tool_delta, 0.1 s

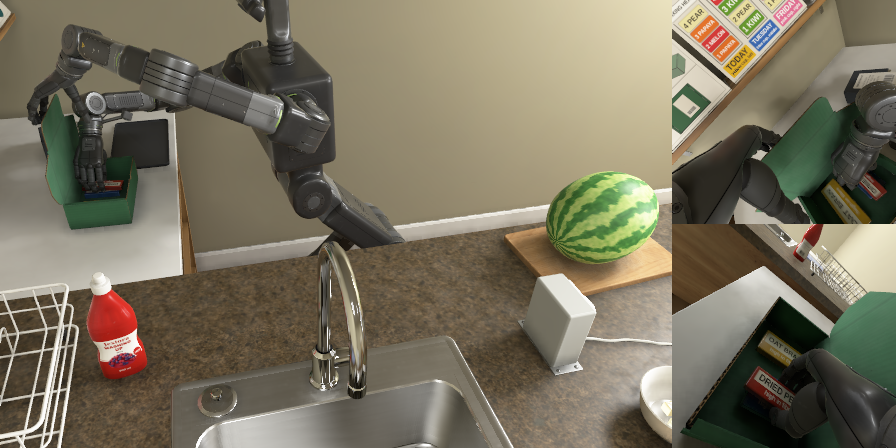R -654 867 1374, -1 100 -1, 13 -1 -99, 31, tips 15 22 124, 20 68 125, 4 68 125, -13 68 121, -27 64 109. L -664 620 1287, 0 100 1, 100 0 -5, 96, tips 15 12 123, 21 -105 124, 4 -107 126, -12 -107 121, -28 -104 103. Base. Camera 1740, 1 59 81, 100 -2 0

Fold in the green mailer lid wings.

R501499512500501500485t501519495i501490497m500495498r500498499 L540492500500500500500t500500501i500500500m500500500l500501501
